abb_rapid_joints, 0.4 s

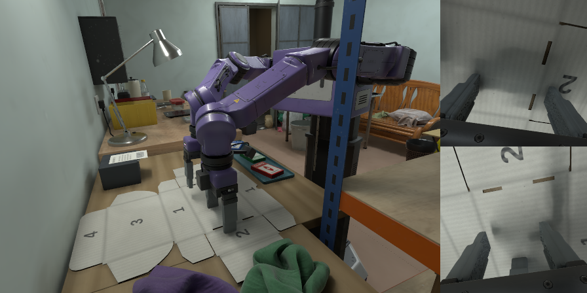R joints 98 -13 49 34 -26 -86 -10, 629 22 45, 6 -1 -100, -96 27 -6, 70. L joints 102 -8 8 37 15 -77 18, 666 138 15, 1 0 -100, 27 96 0, 91. Torso joints 727. Base. Camera 933 506 340, -57 -75 -33, -78 62 -6
T_ROB_R: MoveAbsJ [98.3,-12.9,48.5,34.4,-26.4,-85.8,-10.3], vmax, fine, tool0;
T_ROB_R: g_MoveTo 70.3;
T_ROB_L: MoveAbsJ [102.2,-7.8,8.2,37.0,14.6,-76.6,18.2], vmax, fine, tool0;
T_ROB_L: g_MoveTo 91.5;
Set_torso [726.7];
Set_base [0.0,0.0,0.0];

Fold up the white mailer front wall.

T_ROB_R: MoveAbsJ [111.9,-7.0,50.0,59.9,-33.0,-77.7,0.9], vmax, fine, tool0;
T_ROB_R: g_MoveTo 50.3;
T_ROB_L: MoveAbsJ [98.7,-7.9,8.2,32.6,14.8,-78.3,18.5], vmax, fine, tool0;
T_ROB_L: g_MoveTo 92.0;
